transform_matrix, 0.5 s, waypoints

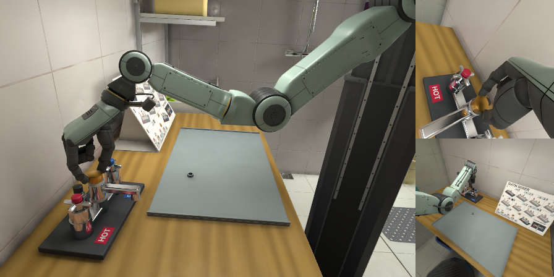R 700 -393 124, 0 0 -100, 98 -21 0, 9, tips 5 37 147, 28 77 150, 8 54 84, -13 50 74. Base. Camera 896 143 456, -67 -62 -41, -69 72 5
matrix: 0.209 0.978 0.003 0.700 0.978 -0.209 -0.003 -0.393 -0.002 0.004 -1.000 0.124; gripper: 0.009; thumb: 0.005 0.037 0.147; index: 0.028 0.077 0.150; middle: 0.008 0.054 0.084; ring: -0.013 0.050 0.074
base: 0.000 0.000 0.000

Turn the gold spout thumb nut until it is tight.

matrix: 0.214 0.977 0.001 0.699 0.977 -0.214 -0.002 -0.390 -0.002 0.001 -1.000 0.125; gripper: 0.022; thumb: 0.020 0.028 0.148; index: 0.020 0.084 0.149; middle: 0.008 0.054 0.083; ring: -0.013 0.050 0.073
